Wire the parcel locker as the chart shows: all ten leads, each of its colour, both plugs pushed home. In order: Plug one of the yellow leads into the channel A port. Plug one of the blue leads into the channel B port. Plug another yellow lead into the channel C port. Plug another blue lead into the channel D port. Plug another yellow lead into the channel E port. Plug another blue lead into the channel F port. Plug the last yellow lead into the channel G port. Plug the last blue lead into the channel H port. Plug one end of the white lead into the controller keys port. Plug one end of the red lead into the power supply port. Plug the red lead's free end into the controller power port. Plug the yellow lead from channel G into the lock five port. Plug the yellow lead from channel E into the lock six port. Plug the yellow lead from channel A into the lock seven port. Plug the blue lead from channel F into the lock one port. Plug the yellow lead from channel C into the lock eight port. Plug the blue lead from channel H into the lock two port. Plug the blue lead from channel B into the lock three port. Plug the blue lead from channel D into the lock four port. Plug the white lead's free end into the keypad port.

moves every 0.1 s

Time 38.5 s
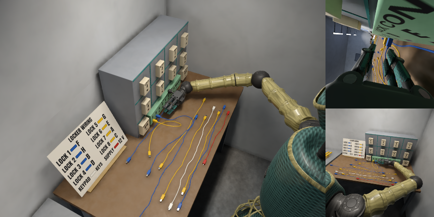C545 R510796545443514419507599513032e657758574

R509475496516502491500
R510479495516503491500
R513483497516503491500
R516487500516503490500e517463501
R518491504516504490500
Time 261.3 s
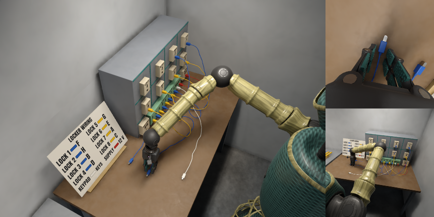C545 R484812446495599488406499535022e578708517

hold
hold
hold
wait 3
R503484498501500501500
R506468498501501502500e510477502
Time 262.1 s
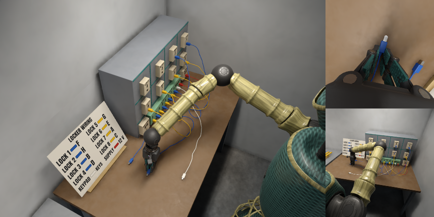C545 R485807446494599489407498535014e579706517

R512457501503503506500e519465506
R518456505504505510500e527456508
R523458511505506512500e534449508
R528463516506507513500e538449507
R531468517507508513500e539450503
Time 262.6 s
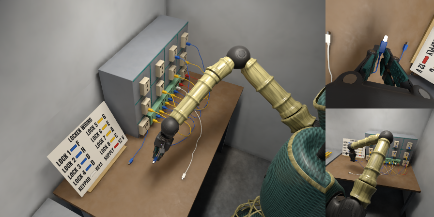C545 R497785451472596499414475544014e595681521

R532473517508508513500e537452496
R532477513509509513500e533454489
R534479509509510512500e529457484
R535483506509510512500e524461480
R535486505510510512500e519467477
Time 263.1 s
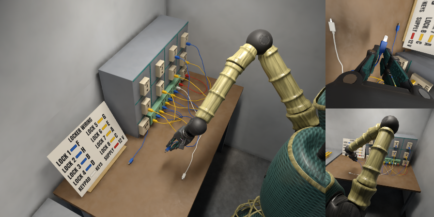C545 R516774457450584520432447552014e613657516

R533486506511511511500e515472476
R530485510511512510500
R524483517510512509500
R519481524511513509500
R514481528512513509500e507484480
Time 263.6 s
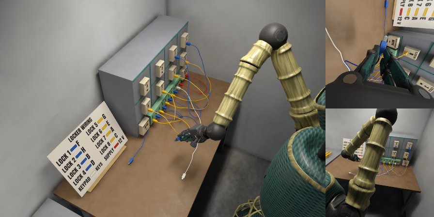C545 R530764467443567547456426552014e621643504

R511481528512514508500e504487481
R508481530511514507500e502488480
R507481531512514506500e500489478
R506481531512515505500e497491478
R504481531512516505500e495493478
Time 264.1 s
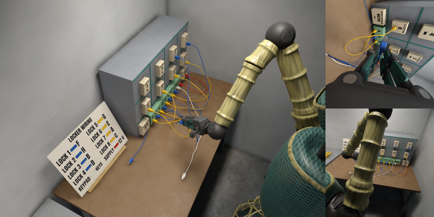C545 R534754483451548573479412543014e624637495

R503481531512516504500e493495479
R502481531512516504500e492496480
R502481532511516503500e490498482
R502482533511516502500e489499484
R501482533510516501500e488501486
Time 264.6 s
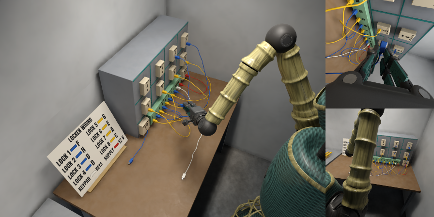C545 R536744501472528592496404528014e621635486

R500482533510517500500e487504488
R499483535510517500500e485506490
R497484536510517500500e483508492
R494484538509517499500e480510495
R490485539508517498500e478514498
